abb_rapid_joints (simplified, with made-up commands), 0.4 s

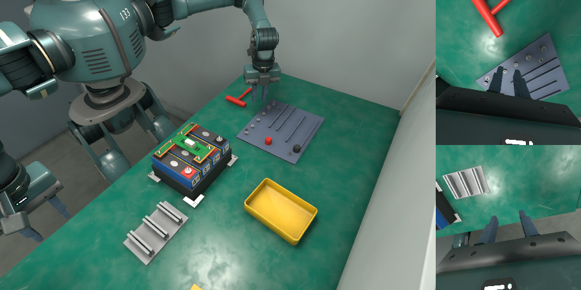R joints 101 75 -89 110 -84 99 -150, 400 -372 991, 0 0 -100, 8 -100 0, 46. L joints 92 67 -99 111 -91 83 1, 414 312 887, -1 -1 -100, 69 73 -1, 23. Torso joints 356. Base. Camera 791 -312 1425, -47 49 -73, 76 65 -4
T_ROB_R: MoveAbsJ [100.5,75.4,-89.5,109.8,-84.0,99.3,-149.9], v10, fine, tool0;
T_ROB_R: g_MoveTo 45.9;
T_ROB_L: MoveAbsJ [92.0,67.0,-99.1,111.2,-91.2,83.0,0.9], v10, fine, tool0;
T_ROB_L: g_MoveTo 23.1;
Set_torso [356.2];
Set_base [0.0,0.0,0.0];

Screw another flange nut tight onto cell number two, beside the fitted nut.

T_ROB_L: MoveAbsJ [88.9,70.1,-99.2,105.4,-92.8,80.1,9.7], v150, fine, tool0;
